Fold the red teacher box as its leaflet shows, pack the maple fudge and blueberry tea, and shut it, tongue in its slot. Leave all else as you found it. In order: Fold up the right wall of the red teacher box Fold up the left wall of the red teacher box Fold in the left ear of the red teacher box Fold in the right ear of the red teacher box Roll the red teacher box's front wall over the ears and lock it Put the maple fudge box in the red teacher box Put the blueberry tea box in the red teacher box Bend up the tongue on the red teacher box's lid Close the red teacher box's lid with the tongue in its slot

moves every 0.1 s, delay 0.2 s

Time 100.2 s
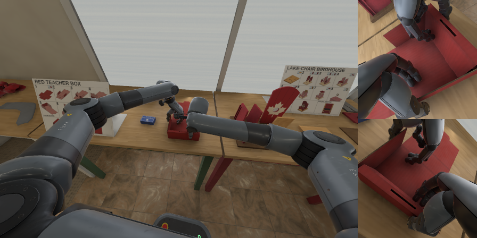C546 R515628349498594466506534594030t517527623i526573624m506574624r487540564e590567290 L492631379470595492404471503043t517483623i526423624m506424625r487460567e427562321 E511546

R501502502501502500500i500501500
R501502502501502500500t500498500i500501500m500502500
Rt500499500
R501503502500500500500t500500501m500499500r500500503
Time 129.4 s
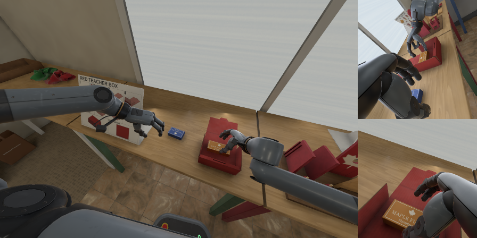C546 R552620330460591512529500596068t517505624i527589625m506590625r487540566e626564234 L471599330521598501402521493050t517486623i527420624m506420624r487460567e380526270 E511546

R475488513499482495500m500503500
R472493514500482495500t500496500i500504500m500504500
R471496514500482495500
R470497514500481495500t500496500i500504500m500504500
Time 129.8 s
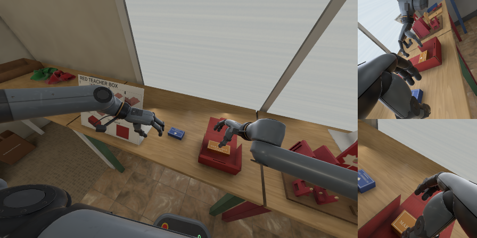C546 R545610334464593501503500600075t517501624i528593625m506593625r487540566e625559244 L471598330521598501402521493050t517486623i527420624m506420624r487460567e381526270 E511546

R471497514501482495500
R471497515502482495500t500496500i500504500m500504500
R471498514502482495500m500503500e482499533
R470499513502482496500t500496500i500504500m500504500e481496532
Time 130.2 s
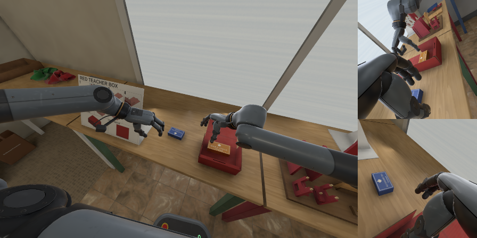C546 R532609339473596493476501597084t516496624i528597625m506597625r487540566e620561258 L471598330521598501402521493050t517486623i527420624m506420624r487460567e381526270 E511546

R470499513502482496500m500503500
R470500513503481496500t501496499i500503499m500504500
R471502513503482496500
R472505512503482496500t500495499i500504499m500505500
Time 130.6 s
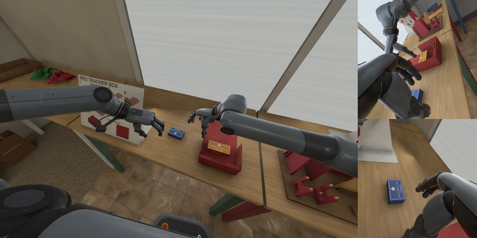C546 R520609345482598489450501587092t516493623i529602625m506601625r487540566e612560272 L471599330521598501402521493050t517486623i527420624m506420624r487460567e381526270 E511546

R472509512504482496500
R473513511504482497500
R475515510504482497500
R476517509505482498500
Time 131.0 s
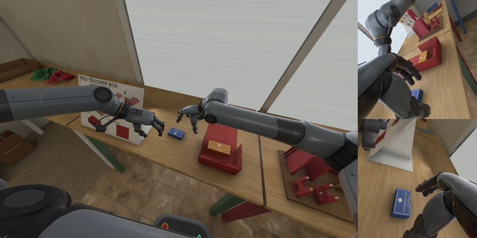C546 R508611351491599490428501569096t517487622i529603625m506606625r487540566e601560284 L471599330521598501402521493050t517486623i527420624m506420624r487460567e381526270 E511546

R477516508505483498500
R486510505503489499500
R495503502
hold
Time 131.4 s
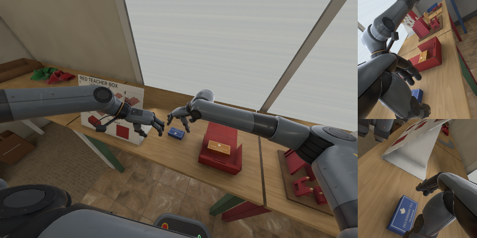C546 R497618355497600494412500548096t517487622i529604624m506607625r487540566e590563291 L471599330521598501402521493050t517486623i527420624m506420624r487460567e381526270 E511546

hold
hold
hold
R500501501
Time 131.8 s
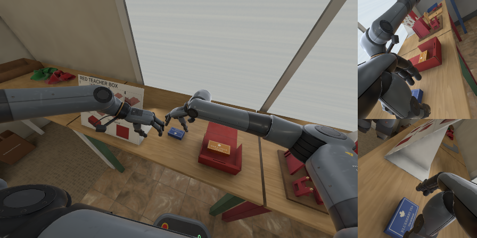C546 R496619356497600495411500545096t517487622i529604624m506607625r487540566e588563292 L471598330521598501402521493050t517486623i527420624m506420624r487460567e380526270 E511546

hold
hold
hold
hold
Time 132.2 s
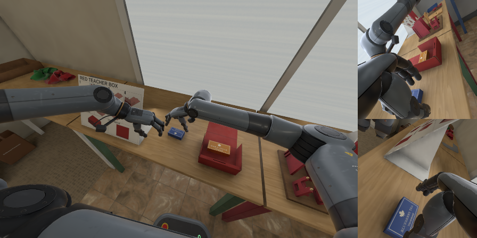C546 R496619356497600495411500545096t517487622i529604624m506607625r487540566e588563292 L471599330521598501402521493050t517486623i527420624m506420624r487460567e381526270 E511546

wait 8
R501512499
R501523498500499499500
R501525497
R500520499501499500500
R500517499e498506499
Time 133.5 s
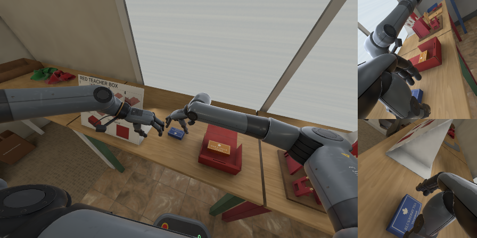C546 R496624355498600495410501544096t517487622i529604624m506607625r487540566e588566291 L471598330521598501402521493050t517486623i527420624m506420624r487460567e381526270 E511546

R500514499e498503500
R500508499
hold
hold
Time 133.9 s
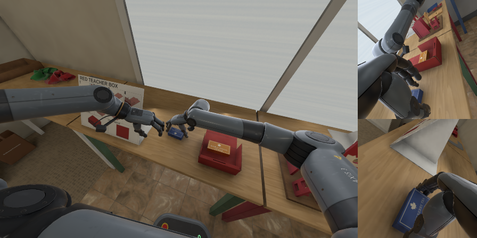C546 R496632355498600495410500544096t517487622i529605624m506607625r487540566e587569291 L471599330521598501402521493050t517486623i527420624m506420624r487460567e381526270 E511546

Rt500502501i500499501m500498500
hold
Rt500504502i500497501m500498500
Rt500504501i500497501
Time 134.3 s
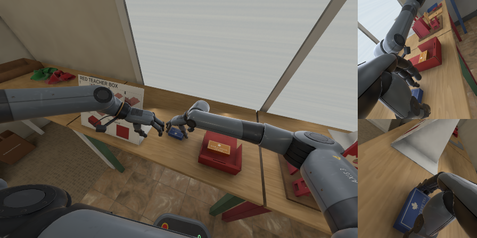C546 R496633355498600495410500544096t517487622i529605624m506607625r487540566e587569291 L471599330521598501402521493050t517486623i527420624m506420624r487460567e381526270 E511546

Rt500510503i499493502m500496501r500500499
Rt500501500i500499500m500497499r500500501
Rt500502500i500499500m500498500
Rt500499499i500502499m500497499
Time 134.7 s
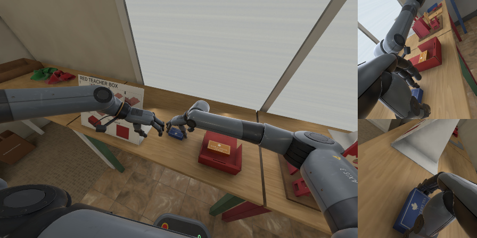C546 R496633355498600495410500544093t517493623i529601625m506604625r487540566e587569291 L471599330521598501402521493050t517486623i527420624m506420624r487460567e381526270 E511546

Rt500510502i500496501m500496501r500500499
Rt500519502i499491501m500491500r500500497
Rt500502500i500496500m500496500r500501500
Rt500504501i500498501
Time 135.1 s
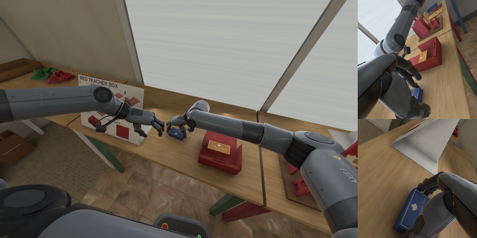C546 R496633355498600495410500544088t517496624i528600625m506600625r487540567e587569291 L471599330521598501402521493050t517486623i527420624m506420624r487460567e381526270 E511546

Rt501516501i500493502m500492500r500500499
Rt501528501i499489502m500488500r500500497
Rt502529500i499486502m500487500
Rt502530500i499486502m500486500r500500497
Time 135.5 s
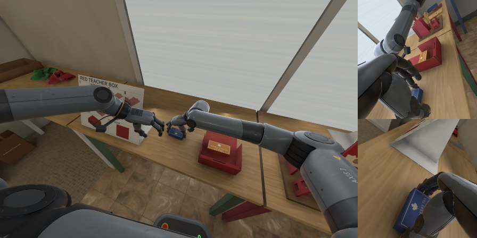C546 R496633355498600495410500544082t516499624i528599626m506597625r487541566e587569291 L471599330521598501402521493050t517486623i527420624m506420624r487460567e381526270 E511546

Rt502530498i499485501m500485499r500500497
hold
Rr500500497
Rt503530499
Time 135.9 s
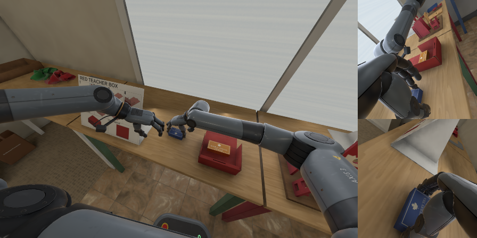C546 R496633355498600495410500544078t516501625i528596626m506596625r487541561e587569291 L471599330521598501402521493050t517486623i527420624m506420624r487460567e381526270 E511546

R500496500r500501497
R500480499
R502462498
R509456492r500501499
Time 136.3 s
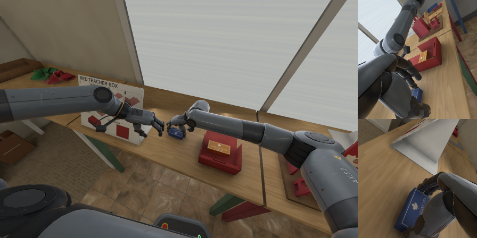C546 R496631355498600495410500544078t516501624i528596625m506596625r487541558e587569291 L471599330521598501402521493050t517486623i527420624m506420624r487460567e381526270 E511546

R518460485
R527471479500499500500
R533481474499498500500e534485478
R536488472499497500500
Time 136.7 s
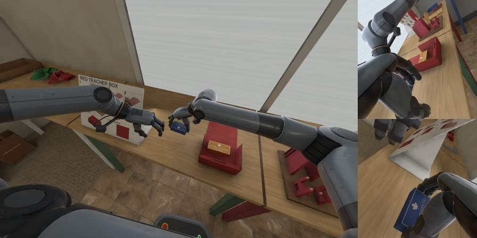C546 R502614350498600496410500544078t516501624i528596625m506596625r487542557e594562289 L471599330521598501402521493050t517486623i527420624m506420624r487460567e381526270 E511546

R537491471499497500500
R538494470499498500500
R539496471499498500500
R539499472499497499500
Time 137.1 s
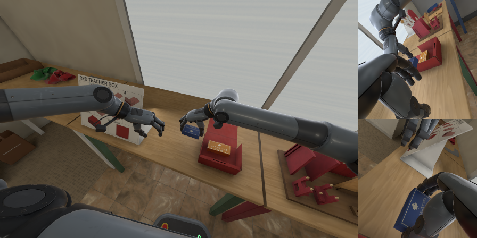C546 R517609338498600496409500540078t516501624i528596625m506596625r486542557e608556277 L471598330521598501402521493050t517486623i527420624m506420624r487460567e381526270 E511546

R539501472
R539502472499498500500
R539505473499498500500e517483460
R535514475499498500500e512485465
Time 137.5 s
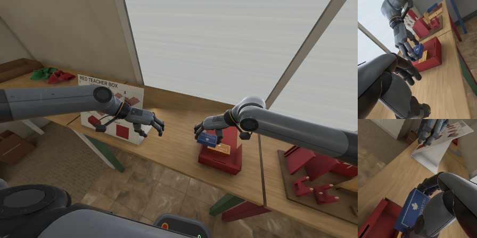C546 R533608326498600496407500538078t516501624i528596625m506596625r486542557e620552261 L471598330521598501402521493050t517486623i527420624m506420624r487460567e381526270 E511546

R528521479
R515515488
hold
R501500500
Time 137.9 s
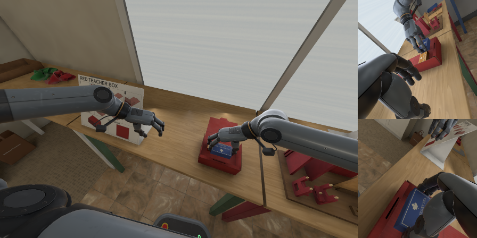C546 R547614316498600496407500536078t516501624i528596625m506596625r486542557e626546246 L471599330521598501402521493050t517486623i527420624m506420624r487460567e380526270 E511546

R500500500
R500501500
R500508499500502499500
R499515499500503499500
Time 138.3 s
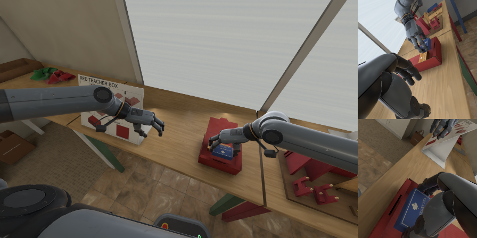C546 R547615316498600495407500536078t516501624i528596625m506596625r486542557e626546244 L471599330521598501402521493050t517486623i527420624m506420624r487460567e381526270 E511546

R499521499
R500525500
R500525500500500500500
R500524500
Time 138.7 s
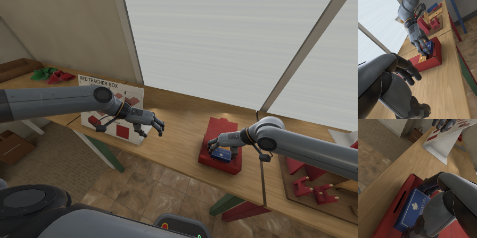C546 R547622316499600495408501538078t516501624i528596625m506596625r486542557e626549245 L471599330521598501402521493050t517486623i527420624m506420624r487460567e381526270 E511546

R500519500
R500514499t504530499i499487502m499485500r500501499
R500507500
Rt504527500i499489502m499487500
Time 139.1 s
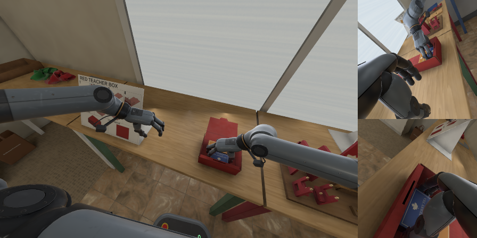C546 R547631316499600495408501538078t516501624i528596625m506596625r486542557e625554246 L471599330521598501402521493050t517486623i527420624m506420624r487460567e381526270 E511546

Rt502522500i500491501m499490500
R500502500t501515501i500494501m499493500
Rt500505500i500498500m500497500
Rt499500500i500500501m500501500
Rt500499500i500501500
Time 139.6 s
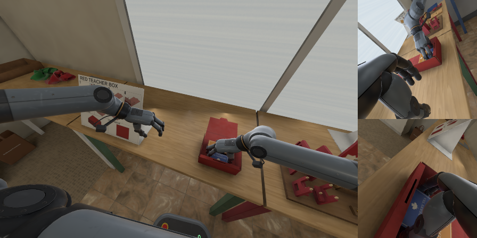C546 R547632316498600495408500538079t518501624i528597625m506596625r486543556e625555247 L471599330521598501402521493050t517486623i527420624m506420624r487460567e381526270 E511546

Ri500501500m500502500
Rt500500501
hold
Ri500499501
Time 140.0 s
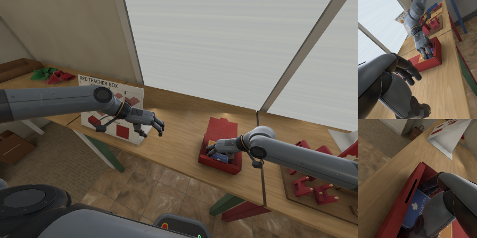C546 R547632316498600495408500538085t518497624i528599625m506598625r486543556e625556247 L471599330521598501402521493050t517486623i527420624m506420624r487460567e381526270 E511546

R500499500t500499500i500500501m500503500
R500493500i500501500
R500487501m500502500 L503500500
R500484501t501502500 L519502496500502498500
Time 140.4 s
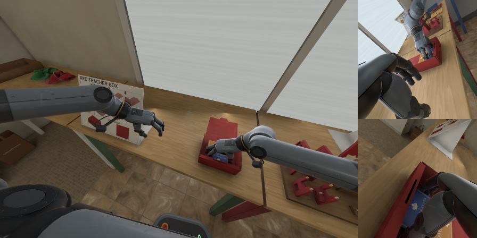C546 R547632316499600495408501538089t517495624i529602625m506600625r486543556e625555247 L471599330521598501402521493050t517486623i527420624m506420624r487460567e381526270 E511546

R500481501t501503501 L537504493501503496500t500498500i500502500m500502500
R501469503500501500500t501500500m500501500r500499502 L546505493501503495500t500495500r500500499
R502459506500503500500t499497499r500498505 L548506494500504495500t500498500
R504464511500509500500t499496499r500497506 L548506495500504495500t500495500i500502500m500502500
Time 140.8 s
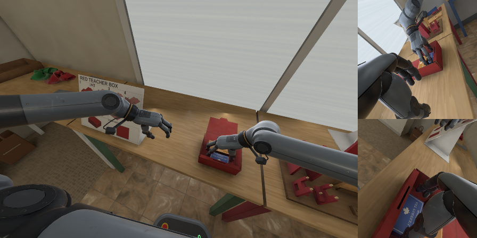C546 R547624316499600495408501539088t518496624i529601625m506601625r486543556e626552246 L482600328524597501403524496049t517486623i526421624m506421624r487460567e381531275 E511546

R508476518500515500500m500501500r500498507e500486499 L547506495501503495500t500499500i500502500m500502500e516531534
R511487523500518499500i500501500r500499505e500493501 L547506496501503495500t500496500e519528532
R513493527500519499500t500499500r500500504e499499505 L548506496501504494500t500501500r500500501e522530531
R513497528500519499500 L548507495501504494500e527531530
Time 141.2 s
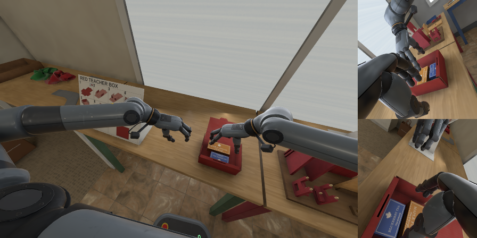C546 R550611322499600496415501553093t517492623i529601625m506602625r487540563e626546244 L502603325530595499405530501042t517482623i526423624m506423624r487460566e385546289 E511546

R513498528501518499500 L547507495500503495500t499500500i500502500m500502500e529527528
R512499527501518499500r500500501 L547508495500503495500t500496500r500500499
R513499527501519499500 L547508496501503495500t500498500r500500499
R513500528501519499500 L546511496500503496500t501496500i500501500m500502500
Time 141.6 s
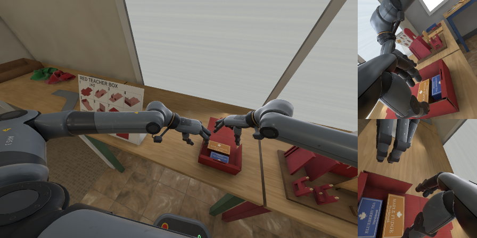C546 R555610334499600495433503574094t517491623i529602625m506602625r487540566e625546247 L523606323537593496407537506041t517482623i526424624m506424624r487460567e396558302 E511546

R512501528500518499500 L544516495500502497500t501488498i500506500m500506499r500500498
R512502528500518499500 L535527494t500499500i500500501m500501500r500500501
R512503527501518499500 L525535494t500492498i500504499m500504499r500500499
R511505527501518499500 L513525496t499506501i500499500m500499501r500500501
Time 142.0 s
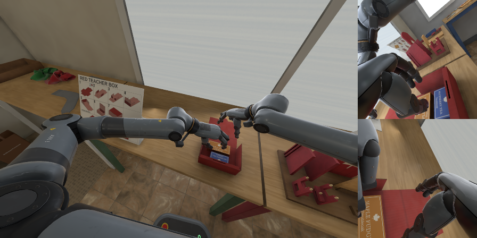C546 R560610346499600495456504590094t517491623i529602625m506602625r487540567e624550252 L542611320541591495410542510030t517474623i526428624m506428624r487460565e411570311 E511546

R510507527500518499500 Lt500505501r500500501
R510508527500518499500
R510509527500519499500 Lm500499500
R510509527500519499500
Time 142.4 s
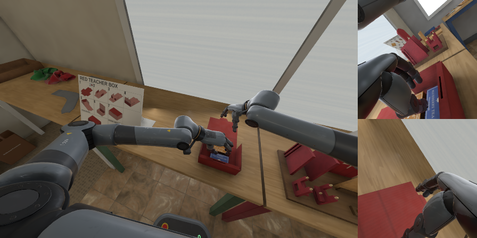C546 R565612358499600495482505598094t517491623i529602625m506602625r487540567e620555259 L547620319542591495410542510033t517477623i526428625m506428625r487460566e418578311 E511546

R510509527500518499500e486507521
R511509527500518499500
R510509527500518499500
R510509527500518499500 L500500500
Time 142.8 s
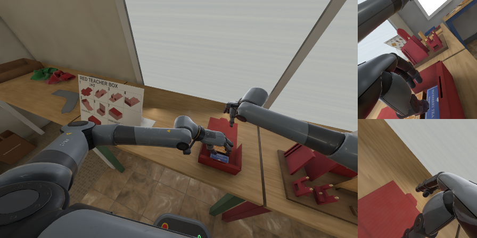C546 R570616370499600494510506599094t517491623i529602625m506602625r487540567e615559268 L547620319542591495410542510035t517479624i526428625m506427625r487460567e418578311 E511546

R510508525500517499500
R506506515500511499500
hold
hold
